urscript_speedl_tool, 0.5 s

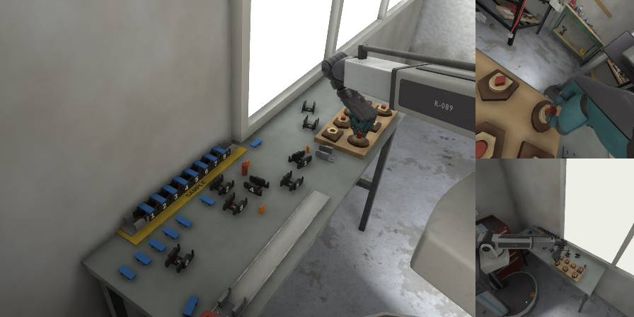R 393 705 1031, 0 100 -1, 78 -1 -63, 0, tips 15 35 121, 16 61 122, 7 32 70, -8 28 64, -17 31 56. Base. Camera 761, 0 62 79, 100 0 0

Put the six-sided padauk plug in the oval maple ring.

speedl(in_tool([0.001, 0.001, 0.001, 0.00, 0.00, 0.00]), a=5)
rq_move(255)
set_thumb([-0.003, -0.023, 0.009])
set_index([-0.004, 0.020, 0.006])
set_middle([0.000, 0.000, 0.000])
set_ring([0.000, 0.000, 0.005])
set_little([0.000, 0.000, 0.000])
set_base([0.000, 0.000, 0.000])
